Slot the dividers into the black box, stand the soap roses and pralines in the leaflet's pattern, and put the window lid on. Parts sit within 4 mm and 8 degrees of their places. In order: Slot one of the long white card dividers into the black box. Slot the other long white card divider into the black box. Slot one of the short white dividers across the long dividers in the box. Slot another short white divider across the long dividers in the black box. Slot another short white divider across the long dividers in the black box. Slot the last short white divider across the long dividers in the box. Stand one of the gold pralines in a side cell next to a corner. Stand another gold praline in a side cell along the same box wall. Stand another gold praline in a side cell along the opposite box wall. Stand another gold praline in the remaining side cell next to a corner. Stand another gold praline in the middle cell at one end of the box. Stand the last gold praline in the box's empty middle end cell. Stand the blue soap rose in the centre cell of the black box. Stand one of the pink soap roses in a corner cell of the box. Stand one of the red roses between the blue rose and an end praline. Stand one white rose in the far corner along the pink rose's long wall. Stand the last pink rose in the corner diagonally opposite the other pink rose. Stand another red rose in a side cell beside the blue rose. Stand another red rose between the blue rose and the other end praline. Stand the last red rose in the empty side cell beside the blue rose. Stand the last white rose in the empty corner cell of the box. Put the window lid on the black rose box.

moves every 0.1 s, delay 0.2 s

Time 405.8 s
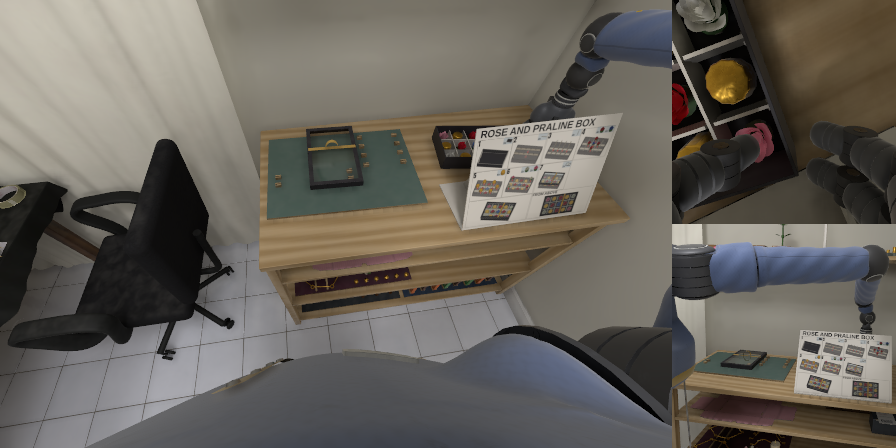C556 R665661434500600500592500460036t500470676i515529678m485529678e662535331 E494557

R499489499
R499485499
R498488499
hold
hold
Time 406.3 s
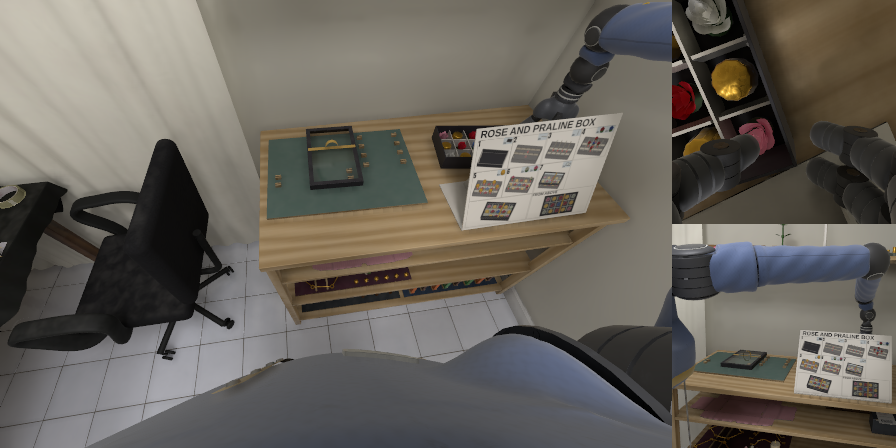C556 R665657434500600500592500460036t500470676i515529678m485529678e663533330 E494557

hold
hold
R499488498
R497479499
R487476500500502500500
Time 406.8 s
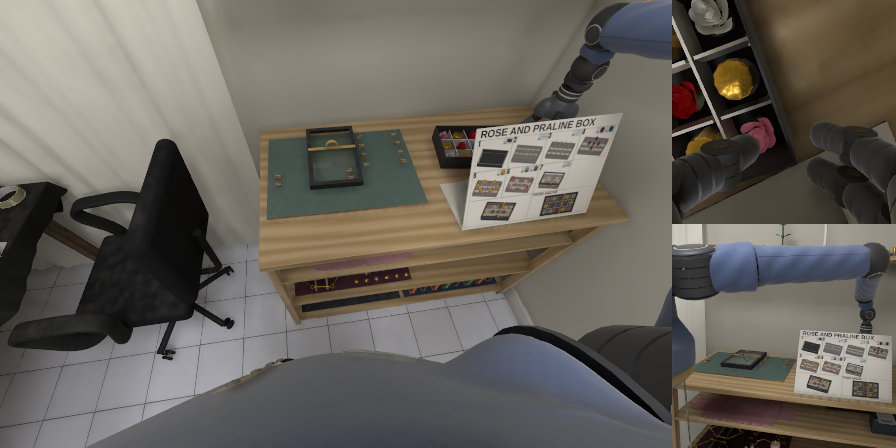C556 R664656434500600500592500460036t500470676i515529678m485529678e662533330 E494557

R474479501499504500500
R460487502499506500500
R449495503500508500500
R445499503500508500500e486500517
R446498503500509500500e484500519
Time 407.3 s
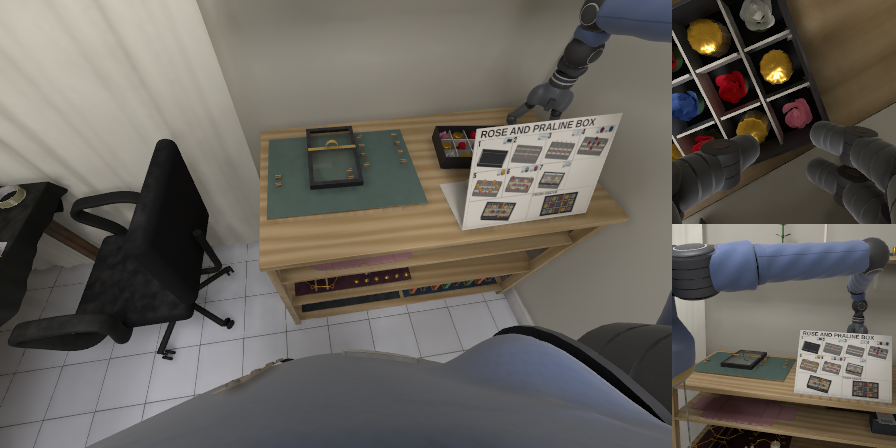C556 R651647435500600500589500454036t500470676i515529678m485529678e662529331 E494557

R445498503500509500500e484500518
R445498503500509501500
R445497503500510501500
R446499503500510500500
R447499503500510500500
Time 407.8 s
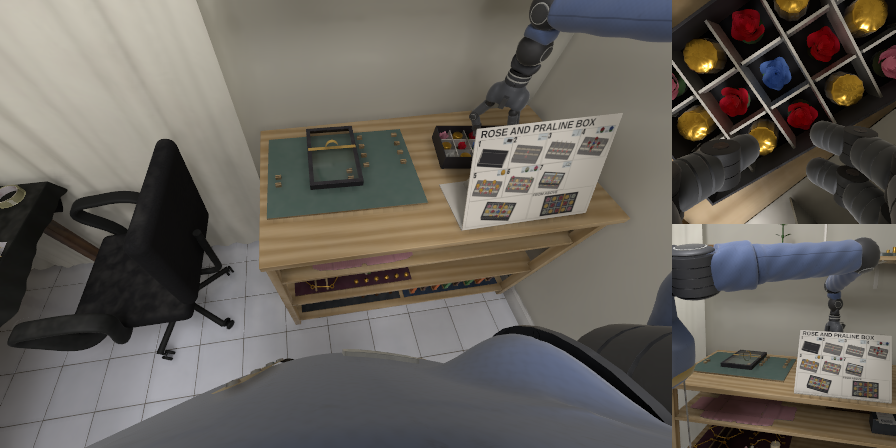C556 R621647438500600500579500439036t500470676i515529678m485529678e655528338 E494557

R446498503500510501500e477503522
R445498503500510501500e476503522
R446498503500511501500e475504522
R445498503500511500500e473504522
R446499503500511500500e470498522
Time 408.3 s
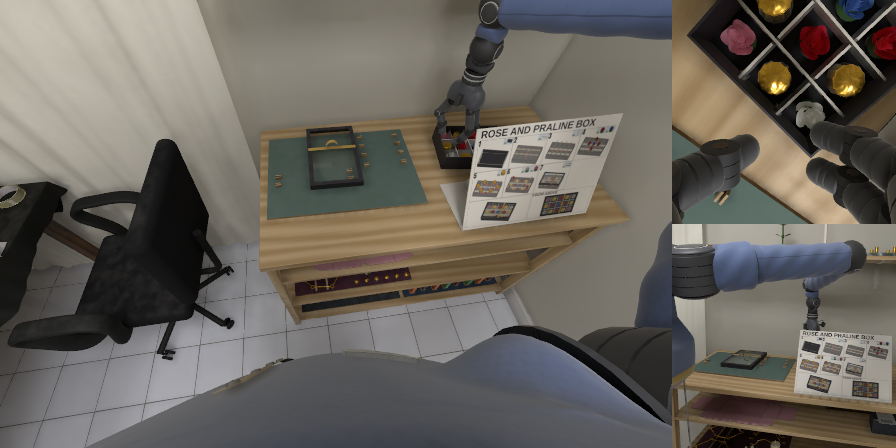C556 R592647441500600500565500424036t500470676i515529678m485529678e644529349 E494557

R446498503500511501500e467493522
R446497504500510500500e467496521
R447498503500510500500e466501521
R446499503501511500500
R446499503501510500500
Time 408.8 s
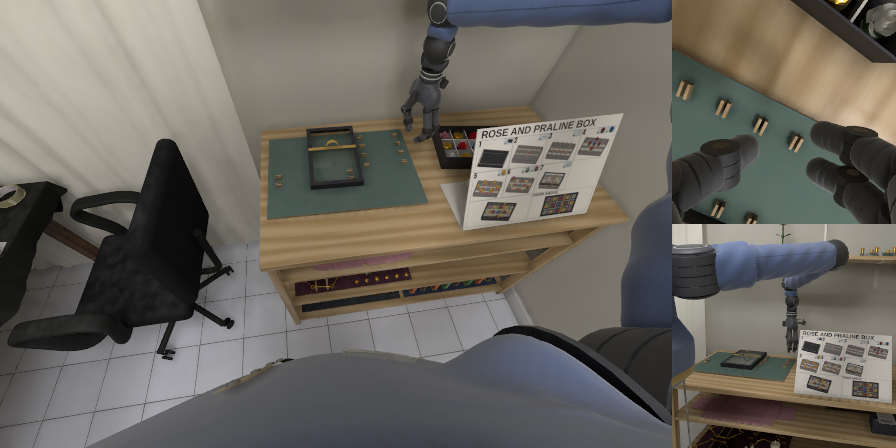C556 R562647443500600500548499412036t500470676i515529678m485529678e627527361 E494557

R445498503500510501500
R446498503500510501500e460500518
R446499503500509500500e455492517
R445498503501509500500e455497516
R445498503501509500500e456505515
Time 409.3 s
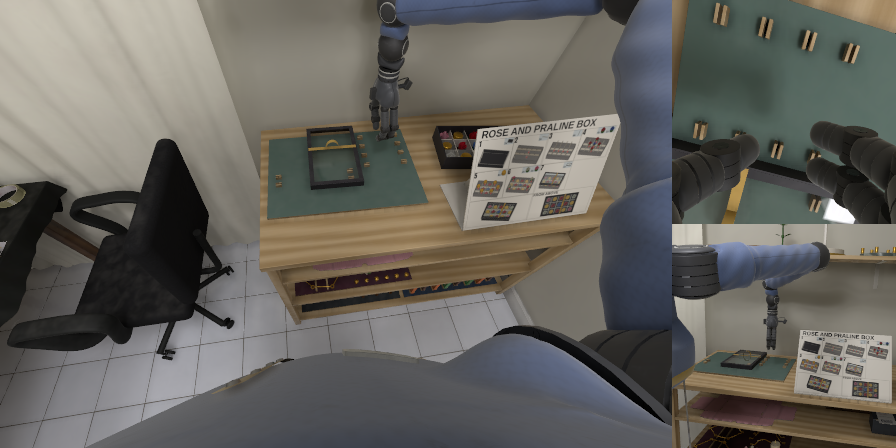C556 R533647446500600500530500405036t500470676i515529678m485529678e608527372 E494557

R448498503500508500500
R450498503500507500500
R456499502501506500500
R464498501501505500500
R476498500500503500500
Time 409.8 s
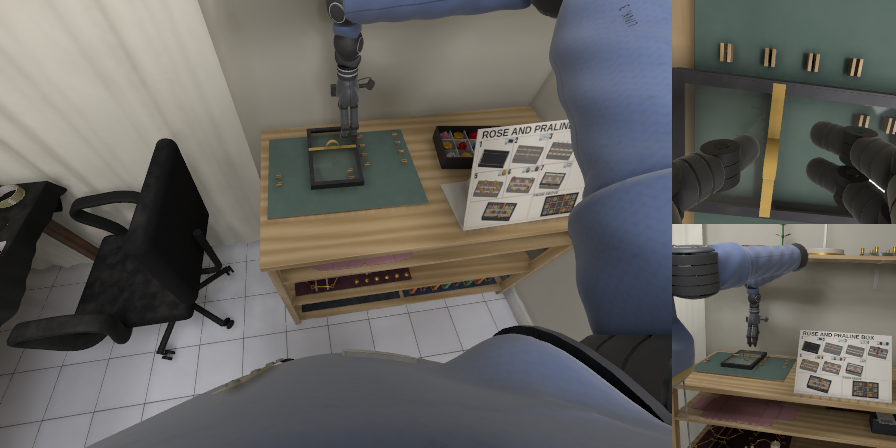C556 R505647448500600499515499401036t500470676i515529678m485529678e584528379 E494557

R485499500500502501500
R492499500
hold
hold
hold
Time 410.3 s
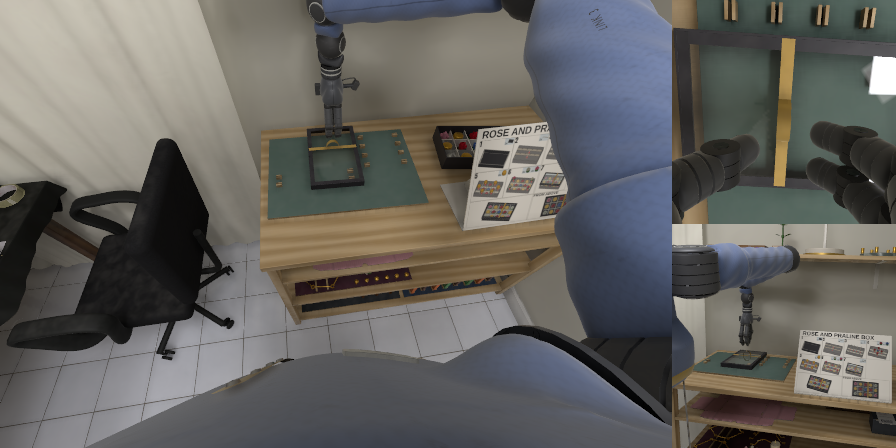C556 R495647449500600500510500400036t500470676i515529678m485529678e574530381 E494557

hold
hold
R500499498
hold
R500498499
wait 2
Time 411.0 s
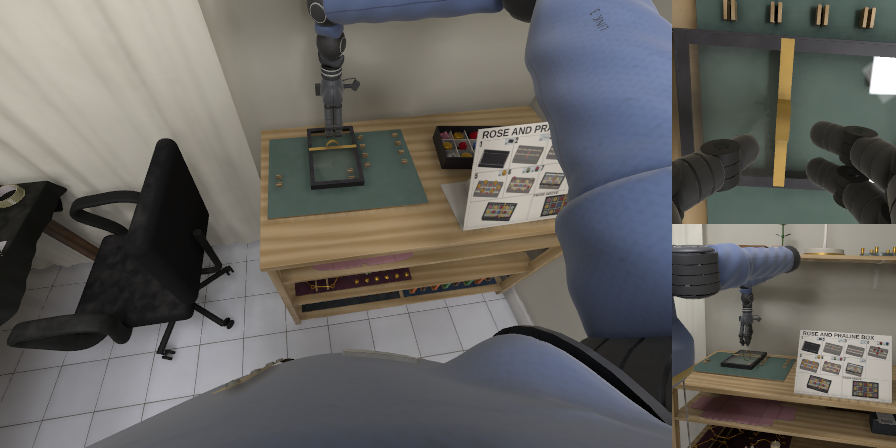C556 R495647449500600500510500400036t500470676i515529678m485529678e575530381 E494557

R499508499
R500517499
R500526500
R500528500e492518503
R499525499
R500516499
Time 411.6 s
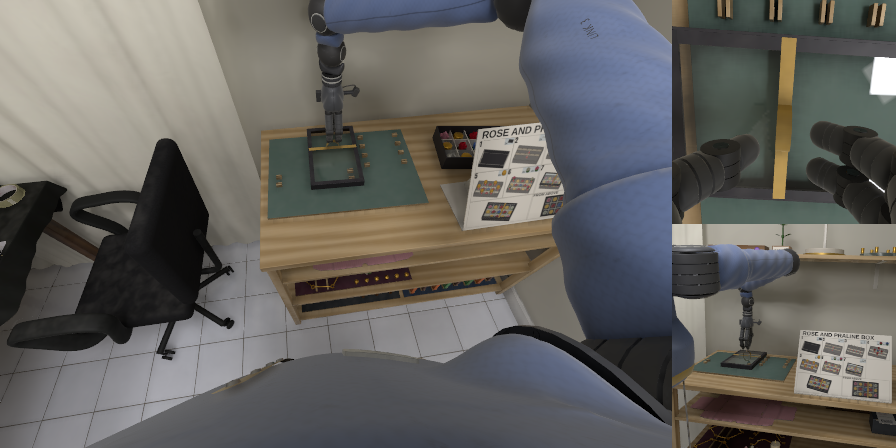C556 R496654449500600499510499400036t500470676i515529678m485529678e574534382 E494557

R499507498501500500500
R499501498
hold
hold
Rt500505500i500496500m500495500
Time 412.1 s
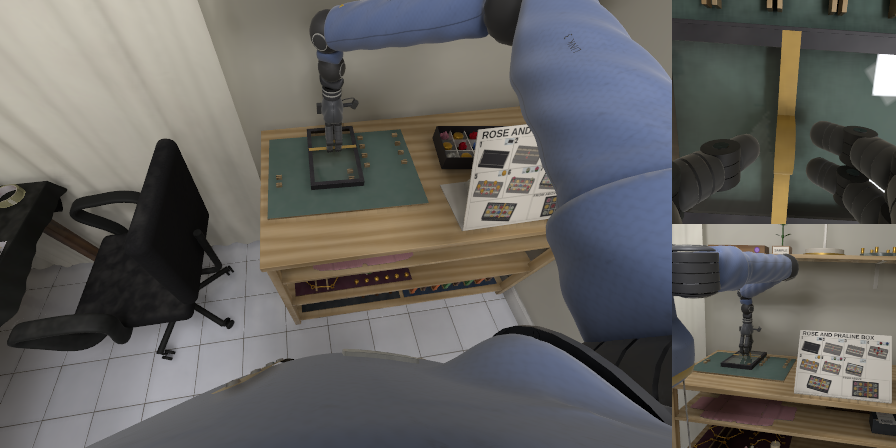C556 R496663449500600500510500400036t500470676i515529678m485529678e573539382 E494557

hold
hold
Rt500505500i500496500m500495500
Rt500505500i500496500m500495500
Ri500496500
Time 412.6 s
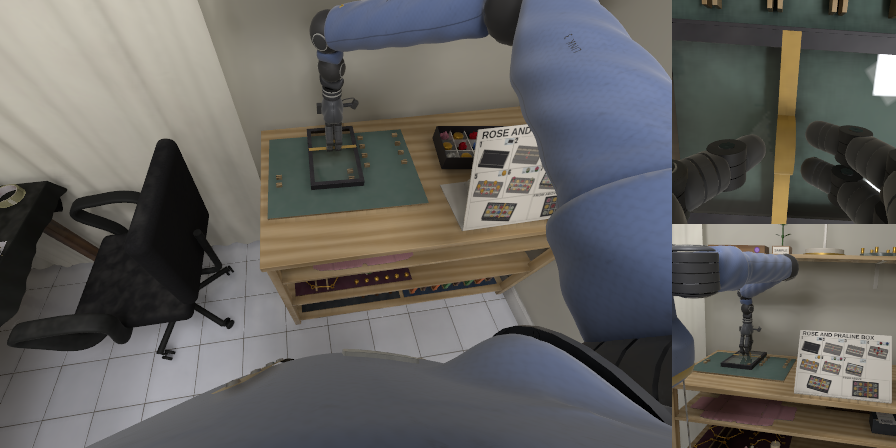C556 R496663449500600500510500400028t500475676i515525678m485524678e573539382 E494557

Rt500505500i500496500m500495500
Rt500505500i500496500m500495500
Ri500496500
Rt500505500i500496500m500495500
Rt500499500i500496500m500501500
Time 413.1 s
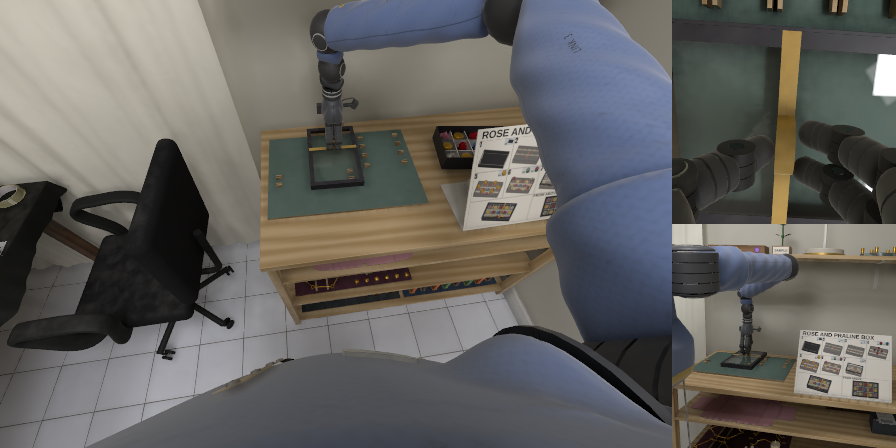C556 R496663449500600500510500400014t500482676i515519678m485517678e573539382 E494557

Rt500499500i500496501
Rt500504499i500499500m500496499
Rt500513496i500494498m500490497
Rt500519492i500489495m500485495
Rt500520491i500486494m500484494
Ri500486494
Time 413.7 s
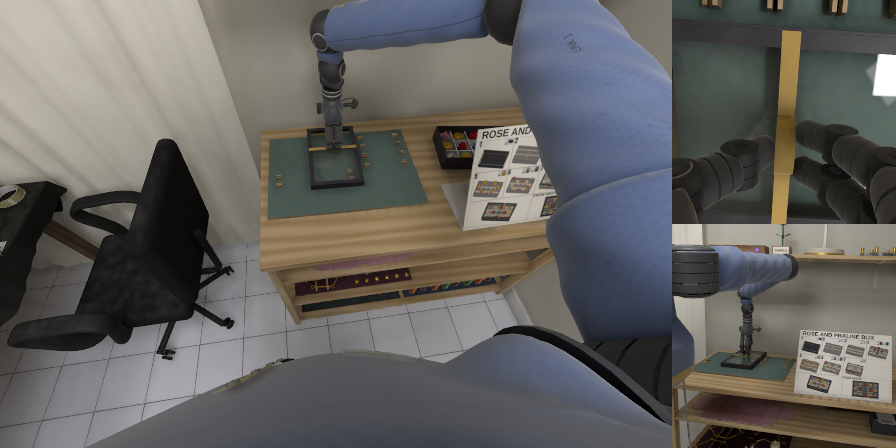C556 R496663449500600500510500400010t500484677i515516678m485516678e573539382 E494557

Rm500484494
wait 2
R500489499
R500479499
R500467499500502500500
R505461499500504500500e504478497
R523468499500508499500e511472495
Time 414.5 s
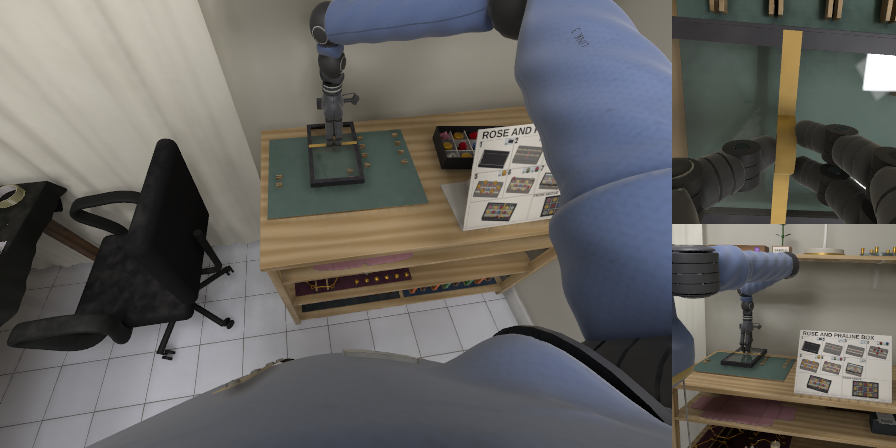C556 R496657449500600500510500400008t500485676i515516678m485516678e574536382 E494557

R541480500499513499500e524480493
R551489500499515500500
R554496500499516500500
R552498500499517499500
R551498500499517499500
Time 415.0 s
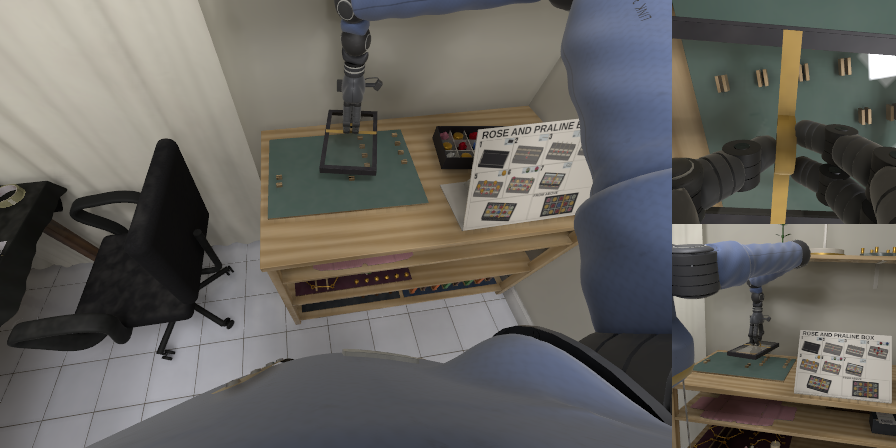C556 R515645450500600500488500401008t500485676i515516678m485515678e587525378 E494557

R549498499500517499500e531503490
R548498499500517499500
R547498500499517499500
R547498500499518499500e522498490
R547498500500518499500e521492489
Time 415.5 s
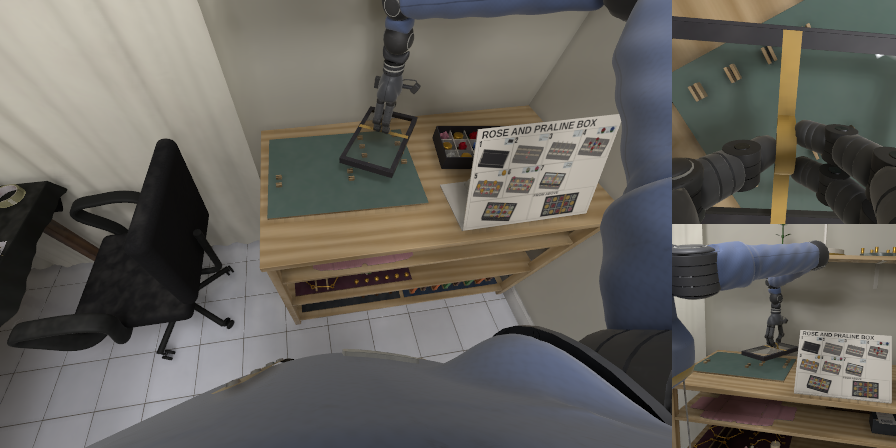C556 R543645450501600499457499410008t500485676i515516678m485515678e607526372 E494557

R546497500500517500500e522498489
R546498499499517500500e523506489
R547499500499518499500e522508489
R546498500500518499500e521507489
R546498500500517499500e520507489
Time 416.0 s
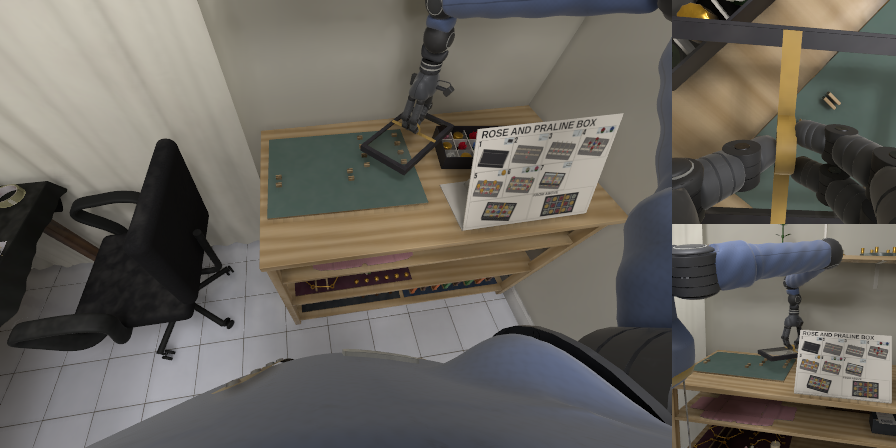C556 R569645450500600497429498430008t500485676i515516678m485515678e621525365 E494557

R546498500499517499500e517507490
R547498500499517500500e517508490
R549498500500517500500e517509490
R550498499500518499500e516506489
R551498499500517499500
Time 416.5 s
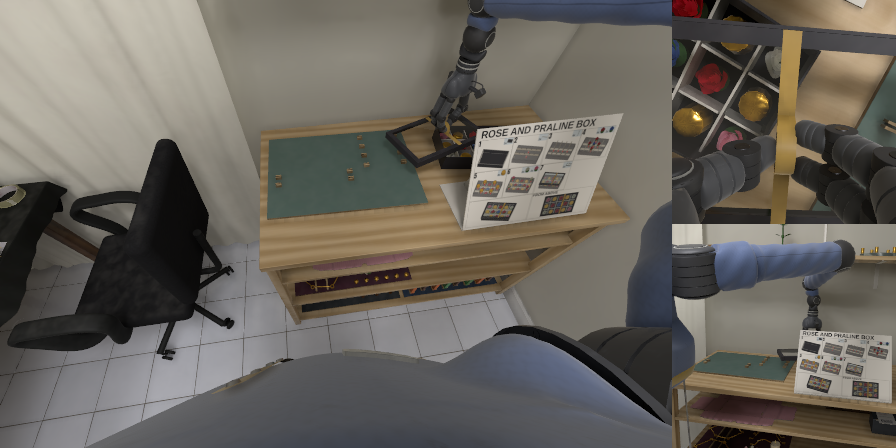C556 R595645450499600496410498457008t500485676i515516678m485515678e634528357 E494557

R552497500500517500500
R551498500499516500500
R550499500499514499500
R542500500500512499500e503508499
R534501499500509499500e502506499
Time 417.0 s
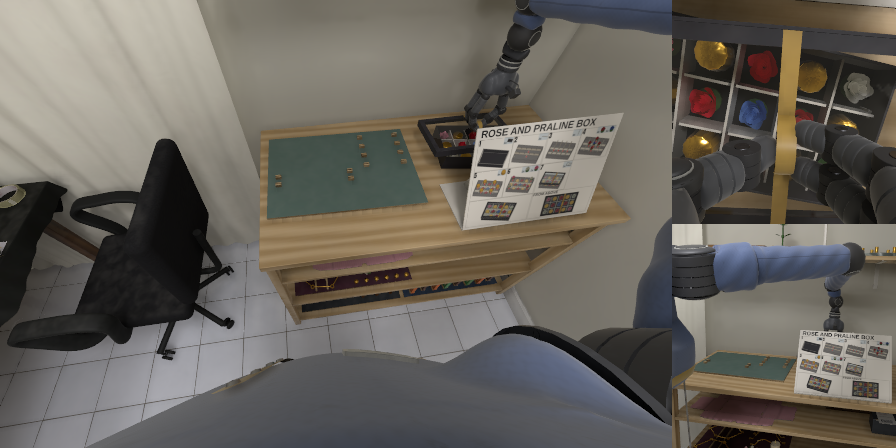C556 R624645451498600495401497488008t500485676i515516678m485515678e643530350 E494557

R522502499500505499500e499505501
R512502499500503500500
R505500499
hold
R499498499501500499500
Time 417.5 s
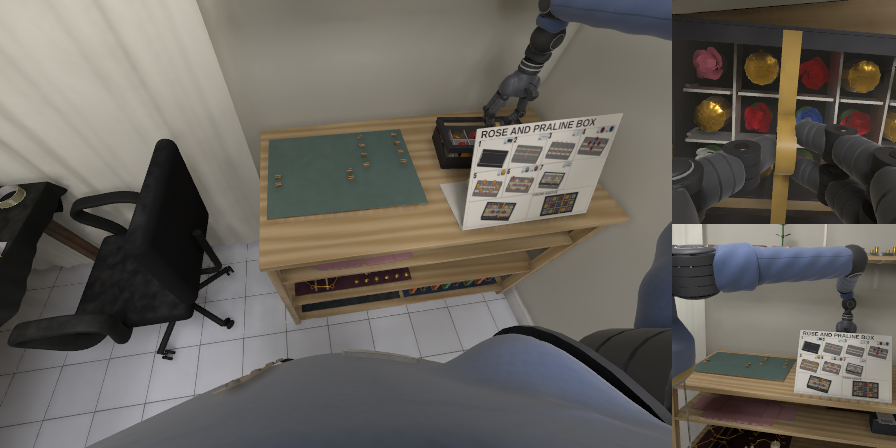C556 R638647451497600495400497500008t500485676i515516678m485515678e645532349 E494557

hold
R499498498
hold
R499499498501500502500
R500500498501500504500
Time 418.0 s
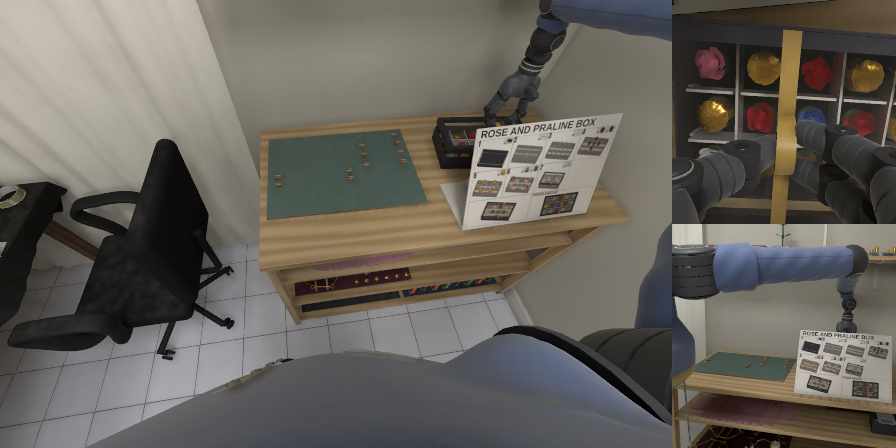C556 R638647451498600496400498500008t500485676i515516678m485515678e646533348 E494557

R501501498501500503500t500518492i500485494m500483493
R499502499
R498503499
R499503499
R498502497
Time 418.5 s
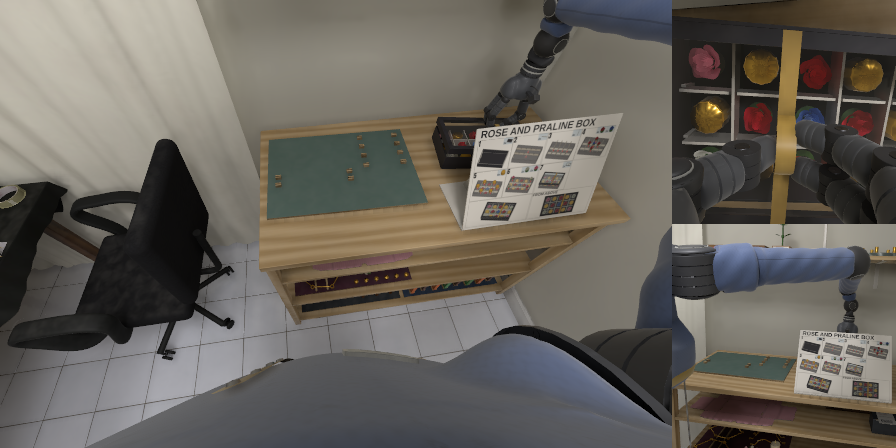C556 R638649451494600497400494500008t500485676i515516678m485515678e647534347 E494557

R497501496
R497500496501500500500
R498500497
R498501497502500499500
R498503498503500499500
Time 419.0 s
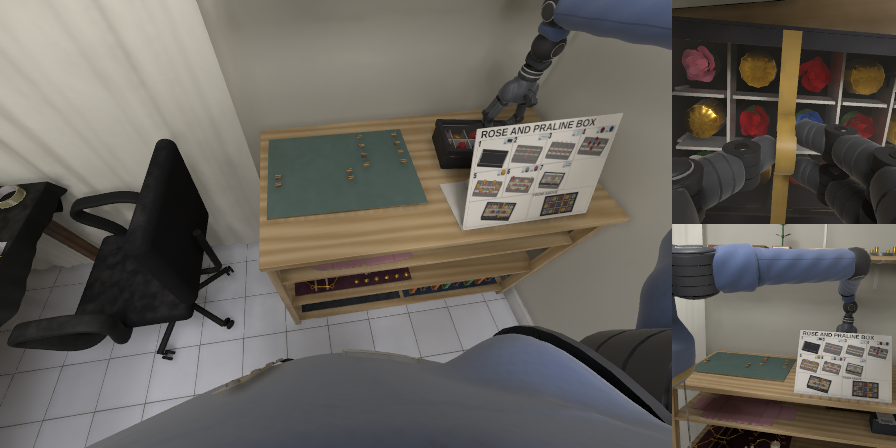C556 R638651450494600498400494500008t500485676i515516678m485515678e648535346 E494557

R499503498503500499500
R499503497
R499503498
R499504499501500500500
R499504499
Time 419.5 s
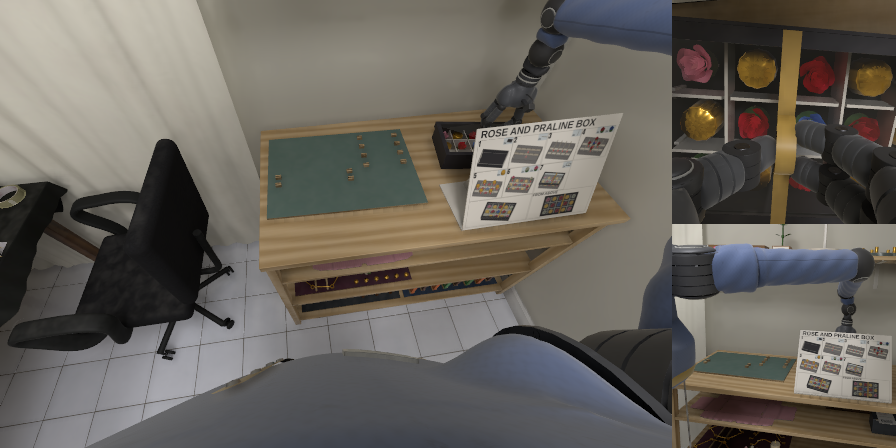C556 R637654450496600501400496500008t500485676i515516678m485515678e651536344 E494557

R500503499
R499501499
R499500499
R499500498
hold
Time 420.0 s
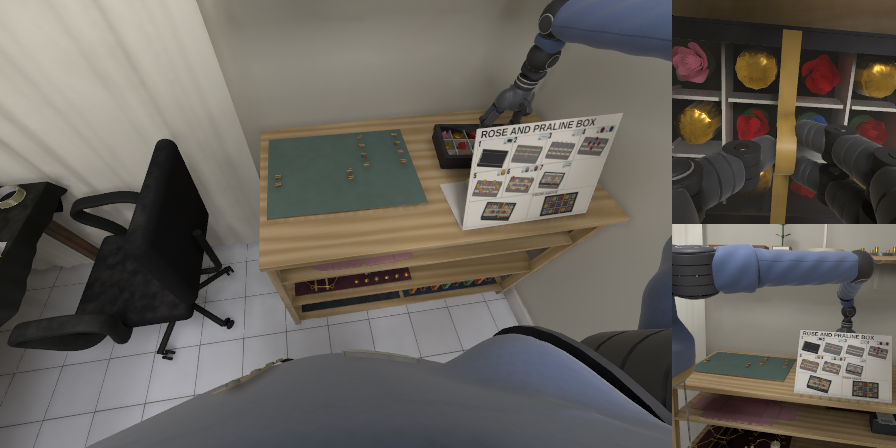C556 R638656450496600502400496500008t500485676i515516678m485515678e651537344 E494557

hold
R499499499t500514494i500488495m500486494
R499498499t500505498i500495498m500495498
Rt500499500i500501500m500501500
Rt500498500i500502500m500502500
Rt500497500i500503500m500503500
Rt500496500i500504500m500504500
Rt500488500i500511500m500510500
R499497498t500481500i500518500m500518500
